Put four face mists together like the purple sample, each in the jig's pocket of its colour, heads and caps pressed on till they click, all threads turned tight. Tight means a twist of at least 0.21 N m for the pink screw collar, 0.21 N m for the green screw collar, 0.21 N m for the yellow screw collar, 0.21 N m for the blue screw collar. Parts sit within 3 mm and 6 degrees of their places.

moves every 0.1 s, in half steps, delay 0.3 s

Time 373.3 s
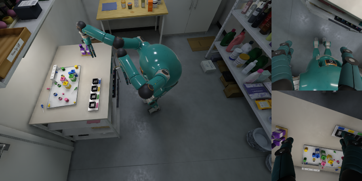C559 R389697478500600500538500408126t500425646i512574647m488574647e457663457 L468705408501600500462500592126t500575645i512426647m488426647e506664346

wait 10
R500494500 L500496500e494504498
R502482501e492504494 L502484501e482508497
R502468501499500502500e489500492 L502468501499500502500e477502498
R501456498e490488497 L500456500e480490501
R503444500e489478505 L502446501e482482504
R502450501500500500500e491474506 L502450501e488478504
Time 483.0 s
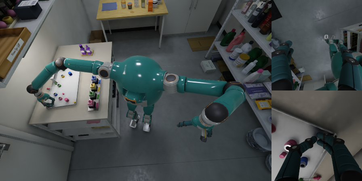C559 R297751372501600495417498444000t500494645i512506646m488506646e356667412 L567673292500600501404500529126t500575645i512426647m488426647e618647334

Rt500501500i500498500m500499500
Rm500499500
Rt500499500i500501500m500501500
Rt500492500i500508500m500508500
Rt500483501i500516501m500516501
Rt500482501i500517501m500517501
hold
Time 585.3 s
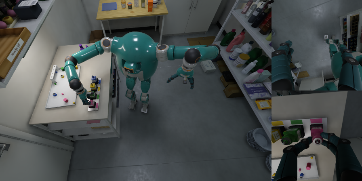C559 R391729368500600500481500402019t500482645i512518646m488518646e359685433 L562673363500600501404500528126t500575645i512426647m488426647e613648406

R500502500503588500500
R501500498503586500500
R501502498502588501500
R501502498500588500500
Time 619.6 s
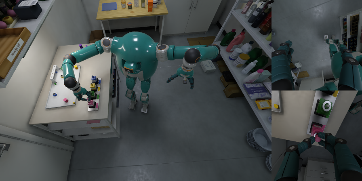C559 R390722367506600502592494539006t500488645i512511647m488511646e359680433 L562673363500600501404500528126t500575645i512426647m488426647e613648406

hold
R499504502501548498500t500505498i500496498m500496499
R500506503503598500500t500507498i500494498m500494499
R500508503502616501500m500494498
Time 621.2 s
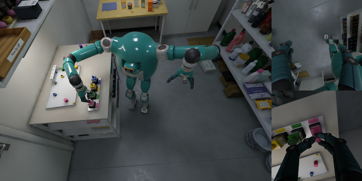C559 R391723368498600493480493402004t500489645i512510646m488510646e357681436 L562673364500600501404500528126t500575645i512426647m488426647e613648406

R501510498503594500500
R502510497503612500500i500494498
R502508497503612500500
R500508497502614501500t500507498e508498486
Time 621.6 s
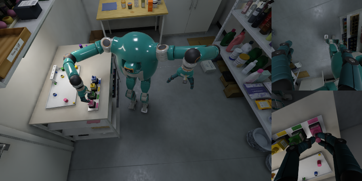C559 R391724368496600495448494415004t500489644i512510646m488510646e358681434 L562673363500600501404500528126t500575645i512426647m488426647e613648406

R500508497502614501500e505480489
R500508497502614501500e505482489
R500508497502612501500
R497508498502612501500
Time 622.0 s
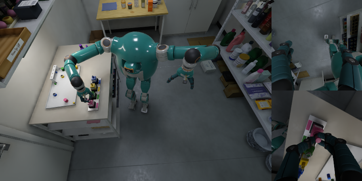C559 R391724367493600500402494482004t500489645i512510646m488510646e359680431 L562673363500600501404500528126t500575645i512426647m488426647e613648406

R497508498503606500500
R498508499503568500500
hold
R497508500500504500500
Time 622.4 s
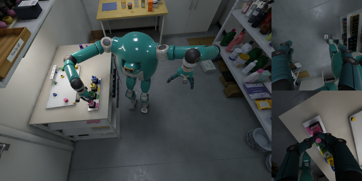C559 R391724367494600504414493551004t500489645i512510646m488510646e361680429 L562673363500600501404500528126t500575645i512426647m488426647e613648406

hold
hold
R499504502e499492502
R499502502e498486503
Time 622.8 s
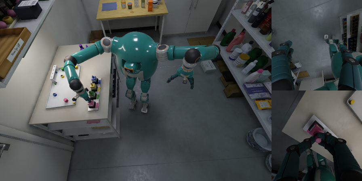C559 R391724367496600506426493567004t500489645i512510646m488510646e361680429 L562673363500600501404500528126t500575645i512426647m488426647e613648406

R499500502e499486502
R499500502e499486502
R497500500
hold
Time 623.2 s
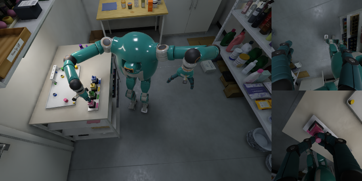C559 R391724367496600506426493567004t500489645i512510646m488510646e361677429 L562673363500600501404500528126t500575645i512426647m488426647e613648406

R500502500
hold
R500502500t500506497i500495498m500496499
Rt500505498i500496498m500497499
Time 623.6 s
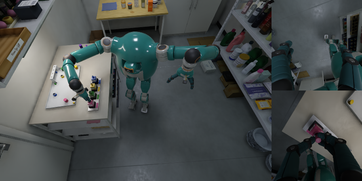C559 R391723367496600506426493567004t500489645i512510646m488510646e360676429 L562673363500600501404500528126t500575645i512426647m488426647e613648406

Rt500504498i500497499
R500500500t500504499m500497499
hold
Rt500503499i500497499m500498499
hold
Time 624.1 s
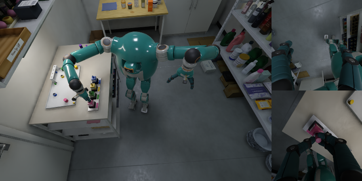C559 R391723367496600506426493567005t500489645i512511646m488511646e360676429 L562673363500600501404500528126t500575645i512426647m488426647e613648406

hold
Rm500498500
R500500500
Ri500498499
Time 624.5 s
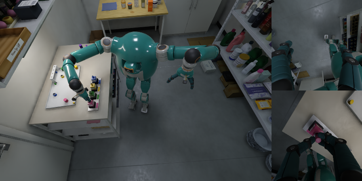C559 R391723367496600506426493567005t500489645i512511647m488511646e361676429 L562673363500600501404500528126t500575645i512426647m488426647e613648406

hold
hold
R500500500
hold
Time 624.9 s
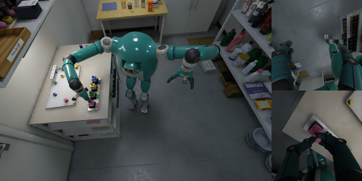C559 R391723367496600506426493567005t500489645i512511647m488511647e361676429 L562673363500600501404500528126t500575645i512426647m488426647e613648406

hold
R500498500m500497499
hold
hold
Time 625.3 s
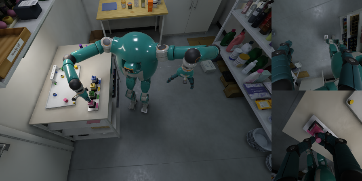C559 R391723367496600506426493567005t500489645i512511646m488511647e361676429 L562673363500600501404500528126t500575645i512426647m488426647e613648406

hold
Rt500499500i500501500m500501500
hold
Rt500498500i500501500m500501500
Ri500501500m500501500
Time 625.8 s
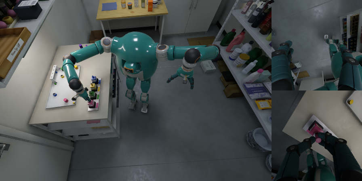C559 R391723367496600506426493567006t500489645i512511647m488511647e361676429 L562673363500600501404500528126t500575645i512426647m488426647e613648406

Rt500498500m500501500
Ri500501500m500501500
Ri500501500m500501500
Rt500499500i500501500m500501500
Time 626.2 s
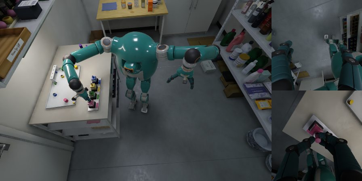C559 R391723367496600506426493567010t500486645i512513647m488513647e361676429 L562673363500600501404500528126t500575645i512426647m488426647e613648406

Ri500501500m500501500
Ri500501500m500501500
Ri500501500m500501500
Ri500501500m500501500
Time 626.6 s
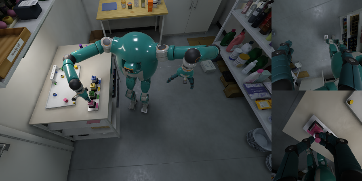C559 R391723367496600506426493567012t500485645i512514647m488514647e361676429 L562673363500600501404500528126t500575645i512426647m488426647e613648406

Ri500501500m500501500
Rt500497500i500503500m500503499
R500502500t500493500i500506500m500506499
hold
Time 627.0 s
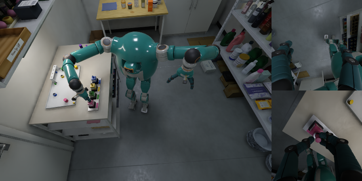C559 R391723367496600506426493567013t500485645i512515647m488515647e361676429 L562673363500600501404500528126t500575645i512426647m488426647e613648406

hold
hold
hold
hold
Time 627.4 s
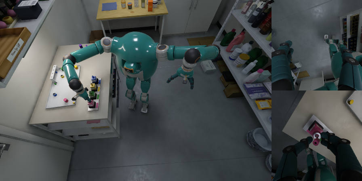C559 R391723367496600506426493567024t500479645i512520647m488520646e361676429 L562673363500600501404500528126t500575645i512426647m488426647e613648406

hold
hold
hold
hold
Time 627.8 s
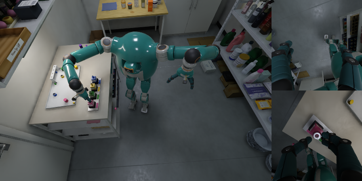C559 R391723367496600506426493567026t500478645i512521647m488521646e361676429 L562673363500600501404500528126t500575645i512426647m488426647e613648406

R500500500501456498500t500492500i500508500m500508500
R500500500503412495500t500484500i500516500m500516500
R500500500505396493500t500480500i500521500m500521500
R499500502503402495500m500515500
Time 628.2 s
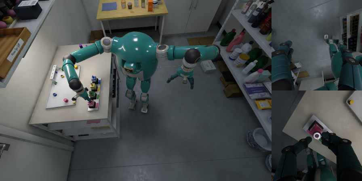C559 R391723367495600506418493557029t500476645i512522647m488522646e361676429 L562673363500600501404500528126t500575645i512426647m488426647e613648406

R499500502502438497500t500492500
R500500500501478498500
hold
hold
